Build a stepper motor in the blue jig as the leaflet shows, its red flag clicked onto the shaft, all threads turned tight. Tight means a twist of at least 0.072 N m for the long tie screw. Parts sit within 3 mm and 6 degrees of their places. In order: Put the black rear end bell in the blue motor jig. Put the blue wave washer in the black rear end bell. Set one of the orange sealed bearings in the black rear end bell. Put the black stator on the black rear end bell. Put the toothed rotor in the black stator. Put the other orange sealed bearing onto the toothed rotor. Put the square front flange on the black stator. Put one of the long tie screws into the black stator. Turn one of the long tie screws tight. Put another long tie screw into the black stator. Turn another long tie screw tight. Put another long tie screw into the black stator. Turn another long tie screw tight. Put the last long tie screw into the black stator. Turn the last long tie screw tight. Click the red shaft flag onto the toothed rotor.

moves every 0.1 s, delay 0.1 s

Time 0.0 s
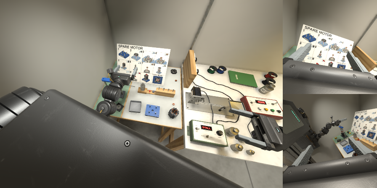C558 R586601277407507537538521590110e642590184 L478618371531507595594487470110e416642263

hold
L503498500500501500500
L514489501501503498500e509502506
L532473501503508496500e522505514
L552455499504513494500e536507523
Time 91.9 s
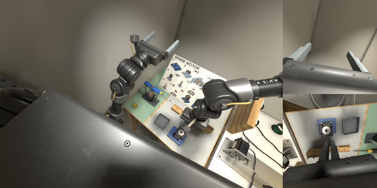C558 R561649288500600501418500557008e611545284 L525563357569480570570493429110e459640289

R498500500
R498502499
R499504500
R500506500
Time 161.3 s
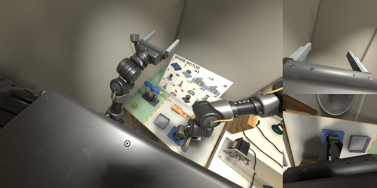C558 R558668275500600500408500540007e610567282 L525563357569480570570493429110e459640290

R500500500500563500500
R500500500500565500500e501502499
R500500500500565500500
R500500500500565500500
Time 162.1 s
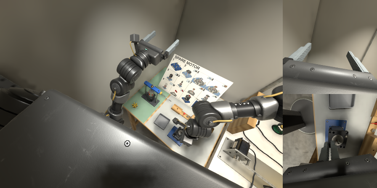C558 R558668275500600500565500576007e612571280 L525563357569480570570493429110e459640289

R500500499500564500500
R500500499500565500500
R500500498500565500500e502504498
R500500498500565501500
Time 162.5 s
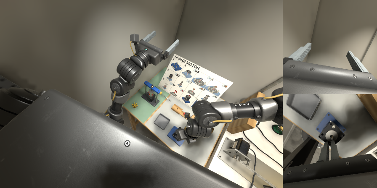C558 R558668275500600500600500509007e612573279 L525563357569480570570493429110e459640289

R499500498500565501500
R499499498500565501500e501503498
R499499498500565500500
R499499499499565501500
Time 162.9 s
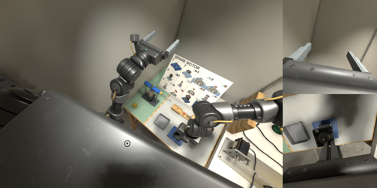C558 R558668275500600501569501428007e613574278 L525563357569480570570493429110e459640289

R499499499499565501500
R498499499500565501500e501503498
R498499499500565500500
R498499499500565500500e496492506
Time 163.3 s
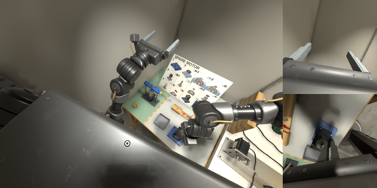C558 R558668275500600501476501403007e613576277 L525563357569480570570493429110e459640290

R498499500500565500500
R498499500500565501500e499495502
R499499500500565501500
R499499500500561501510
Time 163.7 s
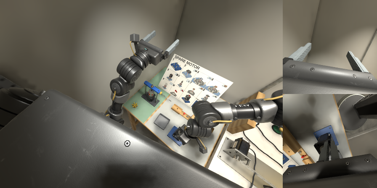C558 R558668275500600500409500459007e613574278 L525563357569480570570493429110e459640290

R499499500500540500507
R499499500500517500500
hold
hold
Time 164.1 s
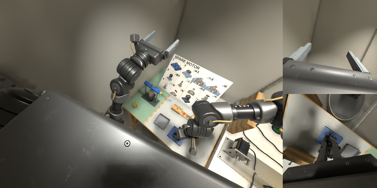C558 R558668275500600500400500493014e613575278 L525563357569480570570493429110e459640290

hold
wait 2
R500500501500476500500
R500501501500452500500
R500501501500439500500e498495503
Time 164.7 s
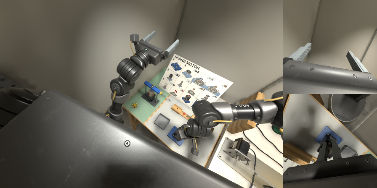C558 R558668275500600500407500463014e613575278 L525563357569480570570493429110e459640290

R500500500500438500500
R500500500500438500500
R500500499500438500500e499494503
R500500500500438500500
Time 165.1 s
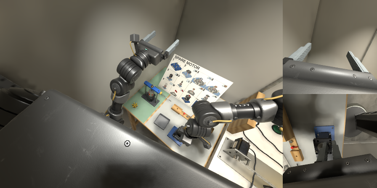C558 R558668275500600500467500406014e613573279 L525563357569480570570493429110e459640290

R500499500500438500500
R500500500500437500500
R500500500500437500500
R499500500500438500500e497494504
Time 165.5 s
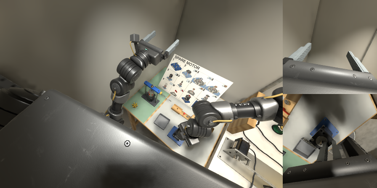C558 R558668275500600500540500408014e612572279 L525563357569480570570493429110e459640290

R499500500500438500500
R500500500500438500500
R500500500500438500500
R500500500500438500500e498495503
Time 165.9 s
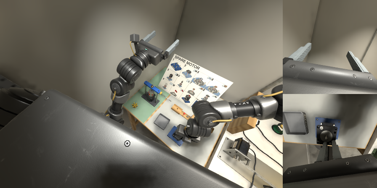C558 R558668275500600500595500470014e611570281 L525563357569480570570493429110e459640290

R500500500500437500500
R500500500500437500500
R500500500500438500500e498494503
R500499500500438500500
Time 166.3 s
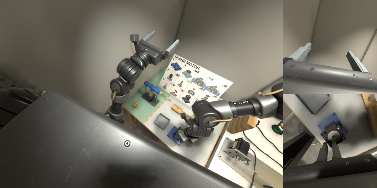C558 R558668275500600500579500561014e610568282 L525563357569480570570493429110e459640290

R500499500500441500500
R500500499500462500500
R500500500500484500486
hold
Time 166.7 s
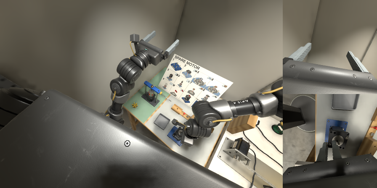C558 R558668275500600500535500594012e610567283 L525563357569480570570493429110e459640289

R500500500
hold
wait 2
R500500500500523500500
R500500500500545500500e501502499
